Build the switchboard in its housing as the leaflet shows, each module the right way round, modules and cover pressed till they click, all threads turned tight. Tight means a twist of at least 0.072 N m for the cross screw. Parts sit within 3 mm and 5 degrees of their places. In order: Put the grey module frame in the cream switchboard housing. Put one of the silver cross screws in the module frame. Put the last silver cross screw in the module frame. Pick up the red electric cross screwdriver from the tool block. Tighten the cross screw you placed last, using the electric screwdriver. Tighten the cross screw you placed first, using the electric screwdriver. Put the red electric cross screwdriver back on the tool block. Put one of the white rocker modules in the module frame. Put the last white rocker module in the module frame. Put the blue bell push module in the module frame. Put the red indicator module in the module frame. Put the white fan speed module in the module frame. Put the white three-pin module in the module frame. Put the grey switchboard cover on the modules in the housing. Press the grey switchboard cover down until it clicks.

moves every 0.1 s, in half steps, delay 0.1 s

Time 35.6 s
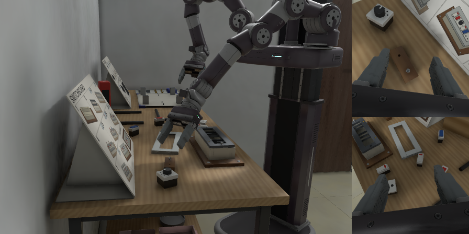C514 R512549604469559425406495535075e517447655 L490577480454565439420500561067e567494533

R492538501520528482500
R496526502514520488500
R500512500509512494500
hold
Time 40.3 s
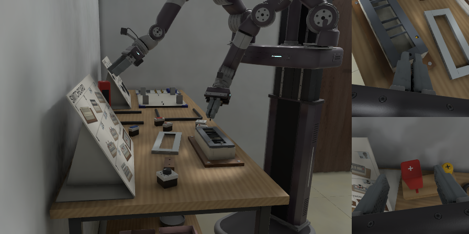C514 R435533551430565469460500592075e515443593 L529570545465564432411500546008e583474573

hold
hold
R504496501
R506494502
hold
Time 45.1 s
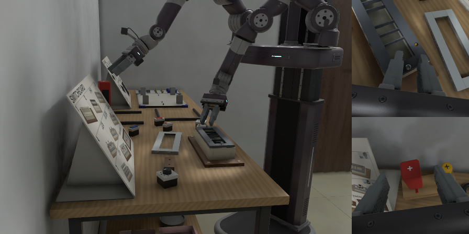C514 R436533552430564469460500592075e516442593 L525576538465564432411500546026e580479569

L503498500500500500497
hold
L503498500499500502497
hold
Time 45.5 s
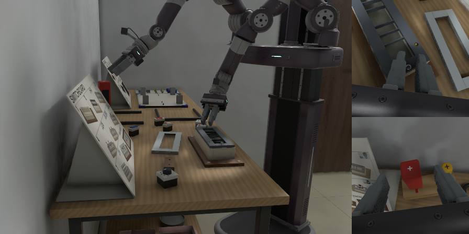C514 R436533552430564469460500592075e516442593 L525576538465564432411500546016e580479569

L503500500500500500497
hold
L503498500502500501497
hold
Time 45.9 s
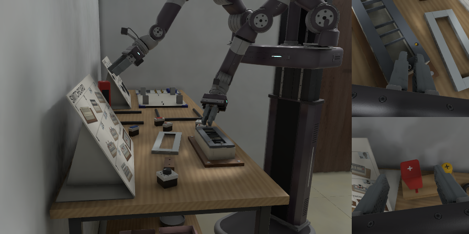C514 R435533552430564469460500592075e516442593 L525576538464564432411500546011e580479569

L503498500500500500497
hold
hold
hold
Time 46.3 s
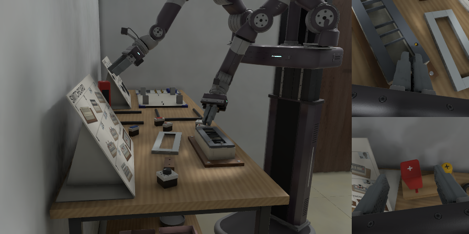C514 R436533552430564469460500592075e516442593 L525576538464564432411500546008e580479569

L501498498
L500498497
L501498496
L501498496
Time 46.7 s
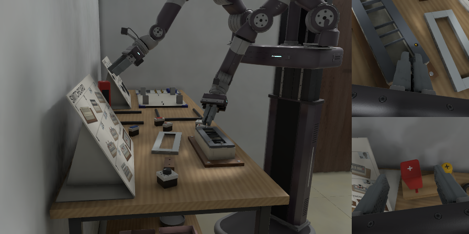C514 R436533552430564469460500592075e516442593 L525576538465564432411500546008e580479569

L501498496
L503498500
L500498500
hold
hold
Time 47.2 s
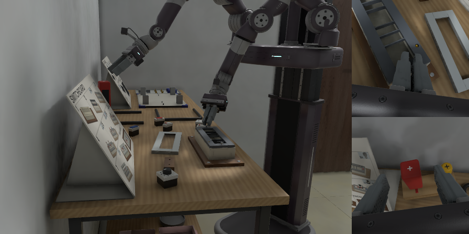C514 R436533552430564469460500592075e516442593 L525576537465564432411500546008e580479569

hold
hold
L498498499500500500496
L498498499500500500497
L497498498
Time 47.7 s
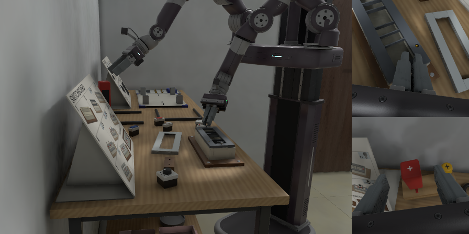C514 R436533552430564469460500592075e516442593 L525576537465565432411501546008e580479569

hold
L495498497
hold
hold
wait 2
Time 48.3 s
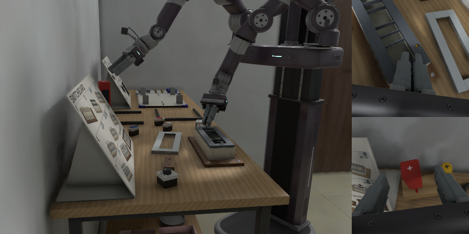C514 R436533552430564469460500592075e516442593 L525576537466565432411501546007e579479568

hold
L495498497498500503519
hold
L500500497
hold
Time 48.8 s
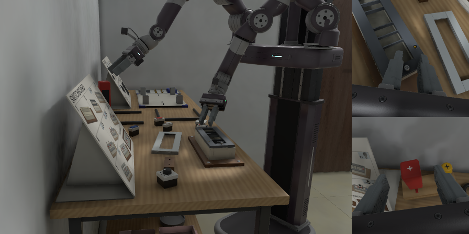C514 R435533552430564469460500592075e516442593 L524576537465564432411500546026e579480568

hold
hold
hold
hold
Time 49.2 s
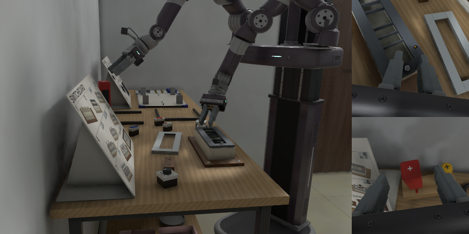C514 R436532552430564469460500592075e516442593 L524576537465564432411500546026e579480569

R513510499 L505476496503500500500
R524522497 L508456489504502498508
R522528496 L519448462509502491500
R513528499500502500500 L531448434512504486508
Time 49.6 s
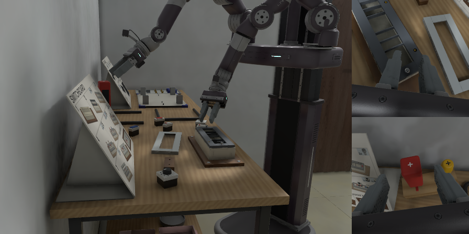C514 R437535551430564469460500592075e516443592 L525571536465565433412500547034e581475567

R506518499 L540450418516506484500
L545452412517506483509
L549454412519506484500
L547458418518508485500
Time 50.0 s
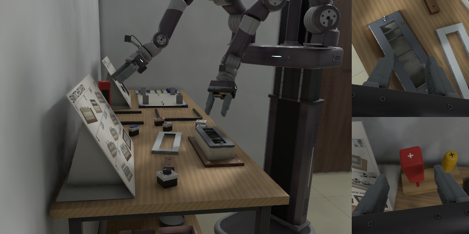C514 R439540551430564470461500592075e515446591 L532561520470576442414505551051e586458554

Re502502501 L532472447511504491500e499450456
hold
hold
L502498501498500499500
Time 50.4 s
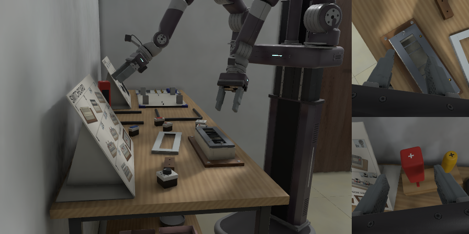C514 R439539551430564470461500592075e516446591 L539555508473582450416506554051e588448545

hold
R502498501502500501495 L504496498500500500503
R491516499502498501500 L511488484503504500500
R477534494500496500493 L518478467505510496503
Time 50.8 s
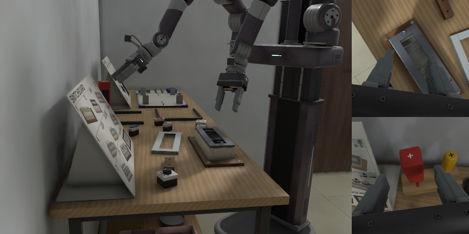C514 R439540551430564470461500592071e516446591 L539555508473582450416506554054e588448545

R470546491 L529470447509514494500
R468550490500496500500 L540462433512518496504
R469542488 L548460424512522496500
R474530489 L555462421511526498505
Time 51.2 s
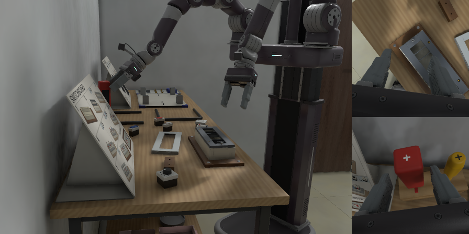C514 R432549549431565469459500591064e511457591 L544549497471586458423505563061e595441537

R474522489 L559466419508526503500
R478520490 L563472420505526506500
R489512495 L568480423501528508500
R498502499499500502471 L572486426498528513500e561522472
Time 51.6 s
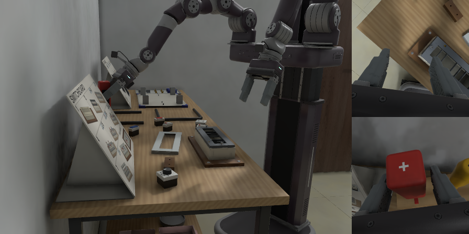C514 R426556547431565468458500591064e508468590 L558541478461588471439499579066e611438527

L575494428493526517500
L575500431491526520500e551532455
L574506437488524521500e546526442
L567510442486522520500e539526437
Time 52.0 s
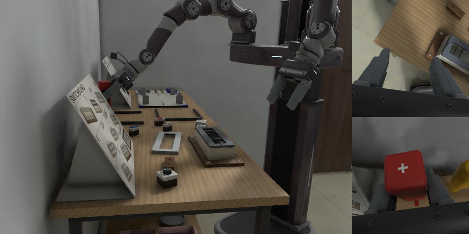C514 R426556547430564468458500591046e508468590 L572541464447581477455496589066e620443521

L554510457488516514500e534526451
R502498501500500500500 L538506473491510509500e525524468
R500498503 L520504489495506507500
hold
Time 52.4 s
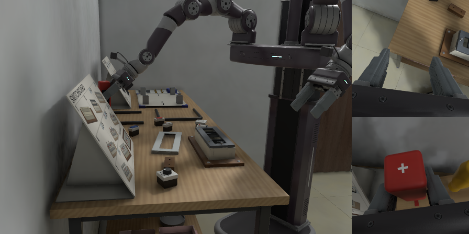C514 R426556546430564468458499591046e508468590 L584543454435573478467499594066e628448510

L500498503
hold
hold
hold
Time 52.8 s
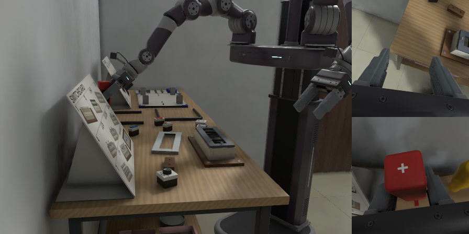C514 R426556547431565468458500591046e508468590 L585543453434572479468499595066e628449510

hold
hold
R499498504 L498498503
hold
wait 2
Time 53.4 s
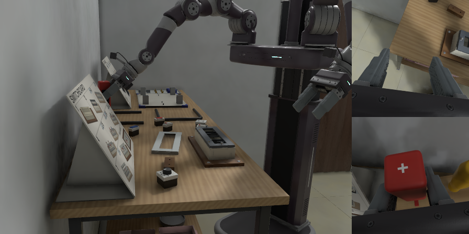C514 R426556547431565468458500591046e508468590 L584543453434572479468499595066e628449510

R500472503
R500446503
R500424503
R505418503
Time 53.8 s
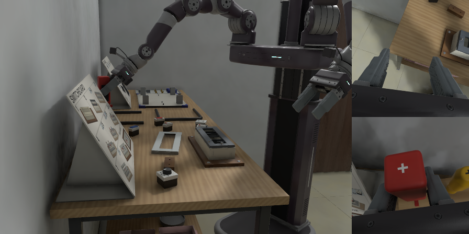C514 R426550547431565468458500591046e509464590 L584543453434572479468499595066e628449510

R514416500500502500500
R530420499500504500500
R566430497500508500500
R598444495500510500500
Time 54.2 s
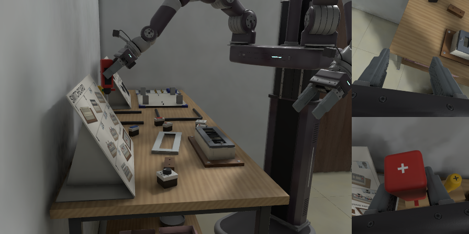C514 R430533547430565470460500592046e513449591 L584543453434572479468499595066e628449510

R618462495500512500500
R622474493500510500500e562440475 Le498502499
R625484492500508500500
R623490491500508500500
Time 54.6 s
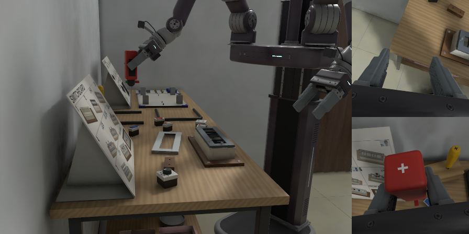C514 R458525544427564475467500595046e529430586 L584543453434572479468499595066e628448510

R625496492498508499500
R625498492498508499500
R625502492500508500500
R625506492500508500500
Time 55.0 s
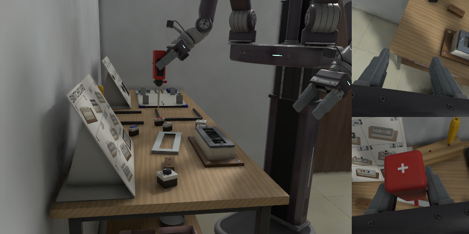C514 R482525542426564479472500596046e541426582 L584543453434572479468499595066e628449510

R625512492501508498500
R622518493501508498500
R617526494498508499500
R607532497498510499500
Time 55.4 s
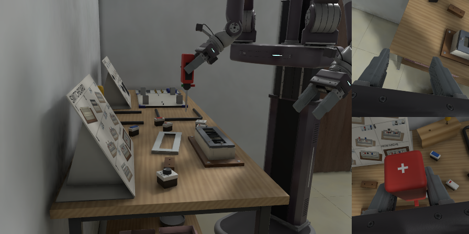C514 R511529540425564484479500598046e561427573 L584543453434572479468499595066e628449510

R582532498500508500500
R554530499500506500500
R526518501
R510504502
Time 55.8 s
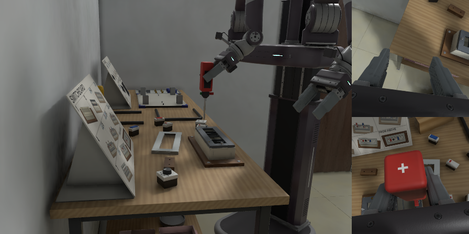C514 R523535539424564487484500599046e569431569 L585543453434572479468499595066e628449510

hold
hold
R505508506
R510516507
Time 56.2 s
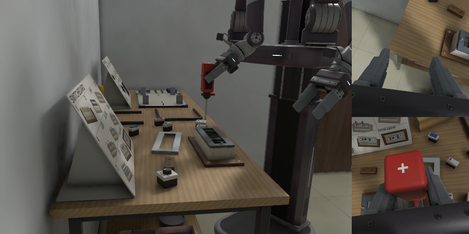C514 R524535539424564487484500599046e570432568 L584543453434572479468499595066e628449510

R508512506
R502502504
hold
hold
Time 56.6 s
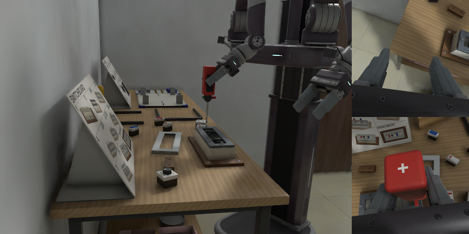C514 R525538540424564487484500599046e570434567 L584543453434572479468499595066e628449510

hold
R502502504
R502506504
R500508503
R500506503
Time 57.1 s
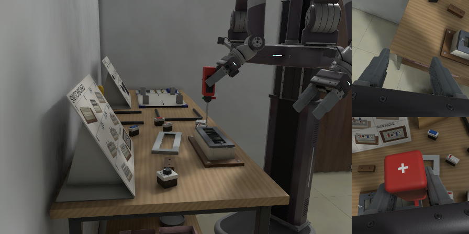C514 R525539540424564487484500599046e570435567 L584543453434572479468499595066e628449510

R500504503
R500504503
R500508503
R499510502
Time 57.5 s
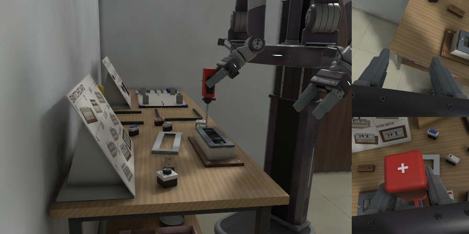C514 R525540540424563487484500599046e570436566 L585543453434572479468499595066e628449510

hold
R496510502
hold
R494512505
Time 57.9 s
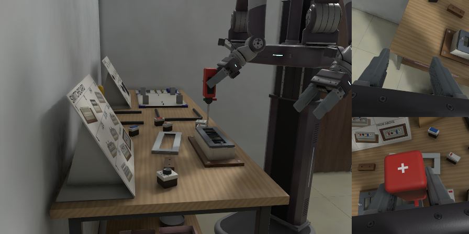C514 R526540540424564486484502599046e570436566 L585543454434572479468499595066e628449510

hold
hold
hold
hold
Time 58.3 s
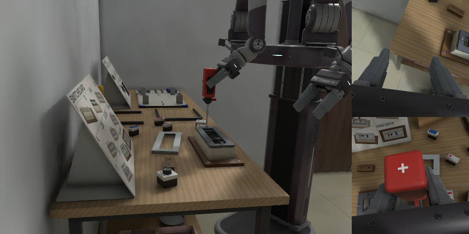C514 R525540540424564487484500599046e571436566 L585543454434572479468499595066e628449510

hold
hold
R498512503
hold
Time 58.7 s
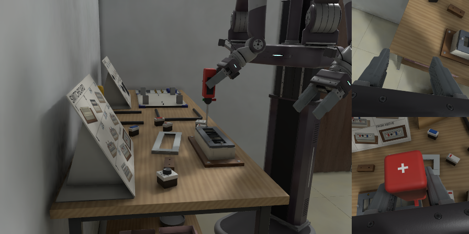C514 R525540540424564487484501599046e570436566 L585543453434572479468499595066e628449510

hold
hold
R497512505
hold
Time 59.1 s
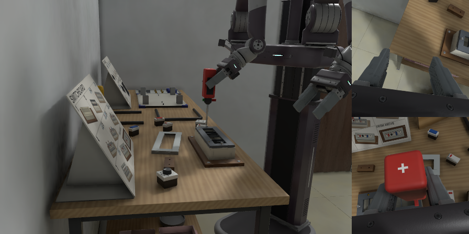C514 R525541540424564487484500599046e570436566 L585543453434572479468499595066e628449510

hold
R498508503
R498510503
R498512506
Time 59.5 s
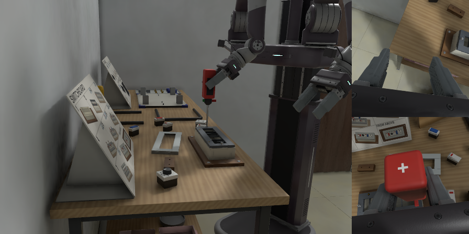C514 R525541540424563487484501599046e570437565 L585543453434572479468499595066e628449510

hold
R497512505
hold
hold
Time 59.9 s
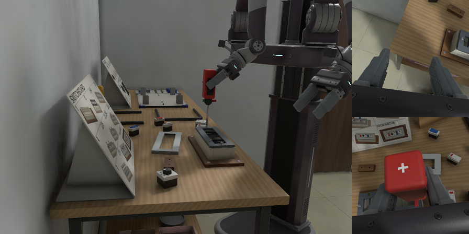C514 R525541540423563487484501599046e571438565 L585543454434572479468499595066e628449510

R497512505
hold
hold
hold
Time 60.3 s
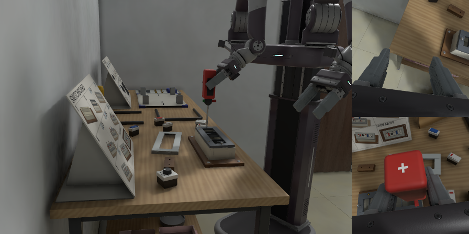C514 R525541540424563487484501599046e571438565 L585543454434572479468499595066e628449510

hold
R498512506
R498514506
hold
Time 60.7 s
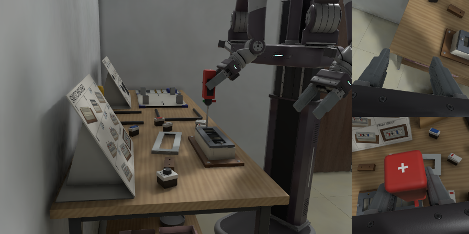C514 R525542540423563486483501598046e571438565 L585543453434572479468499595066e628449510

hold
hold
hold
hold
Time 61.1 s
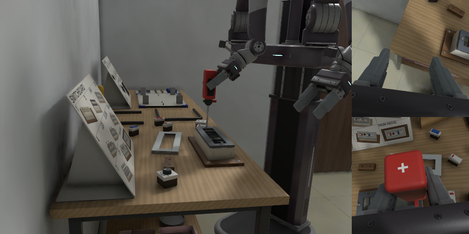C514 R526542539423562485481500598046e571438565 L585543453434572479468499595066e628449510

hold
R495512507
hold
R495514507
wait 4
R495492507
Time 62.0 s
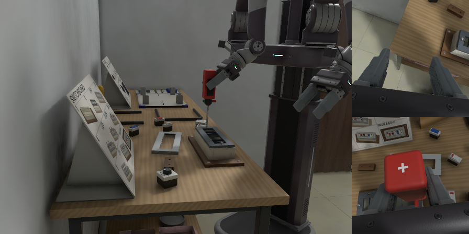C514 R525542540423563486482501598046e571438565 L585543454434572479468499595066e628449510

R498470503
R501440488
R512416469
R518434442500500500500
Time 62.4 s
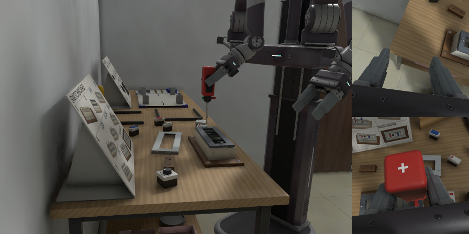C514 R524536538424564487484500599046e570433568 L584543453434572479468499595066e628448510

R517452412
R516472397
R516486394
R519500396
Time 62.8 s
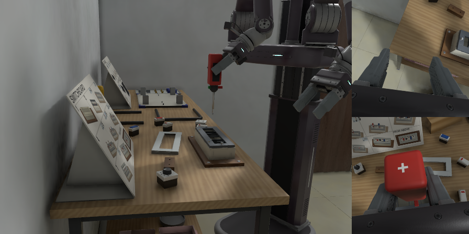C514 R528526521424564488484499599046e573430566 L585543453434572479468499595066e628449510

R521510400497496500500
R520524409
R516534421497496500500
R511534442
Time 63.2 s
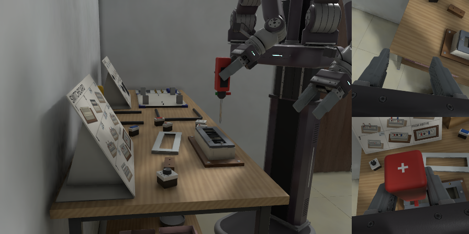C514 R532529499424564488484499599046e575443557 L584543453434572478468499595066e628448510

R506528463
R503516485
hold
hold
